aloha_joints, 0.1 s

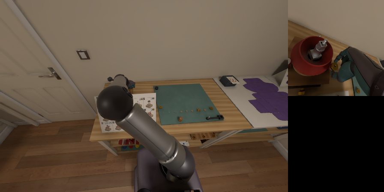R joints -59 46 -43 87 0 32 55, 604 234 160, 1 0 -100, 93 -37 0, 18, tips 14 24 124, 17 69 125, 7 45 65, -10 41 59, -22 41 53. Torso joints 727. Base. Camera 19 150 759, 65 -5 -76, -8 -100 0
[-1.036, 0.794, -0.748, 1.518, -0.008, 0.563, 0.960, 0.19, 0.014, 0.024, 0.124, 0.017, 0.069, 0.125, 0.007, 0.045, 0.065, -0.010, 0.041, 0.059, -0.022, 0.041, 0.053, 0.727, 0.000, 0.000, 0.000]

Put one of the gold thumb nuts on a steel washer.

[-1.036, 0.794, -0.749, 1.518, -0.008, 0.563, 0.960, 0.13, -0.001, 0.029, 0.124, 0.031, 0.063, 0.125, 0.007, 0.045, 0.066, -0.010, 0.041, 0.060, -0.021, 0.041, 0.055, 0.727, 0.000, 0.000, 0.000]
